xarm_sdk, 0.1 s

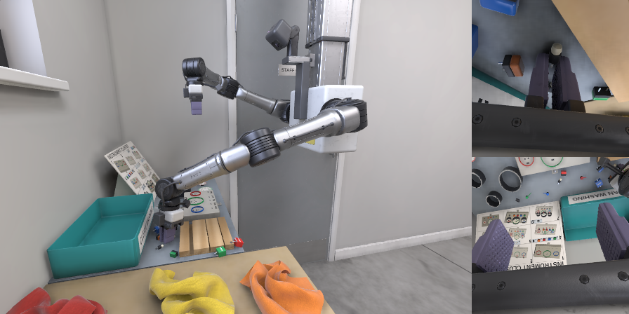R 572 -23 1281, 0 0 -100, 0 100 0, 94. L 703 221 867, 13 12 -98, -69 72 0, 9. Base. Camera 612 906 1292, -21 -95 -22, -98 22 -1
right.set_servo_cartesian([572.0, -23.5, 1281.3, 180.0, 0.0, 180.0])
right.set_gripper_position(850)
left.set_servo_cartesian([702.6, 221.1, 866.7, -179.9, 10.0, -136.3])
left.set_gripper_position(80)
base.move(0.0, 0.0, 0.0)

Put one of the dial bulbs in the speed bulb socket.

right.set_servo_cartesian([573.0, -23.0, 1277.3, 179.2, 0.0, 181.2])
left.set_servo_cartesian([702.6, 221.2, 868.8, -179.9, 10.0, -136.3])
left.set_gripper_position(0)
base.move(0.0, -0.1, 0.0)
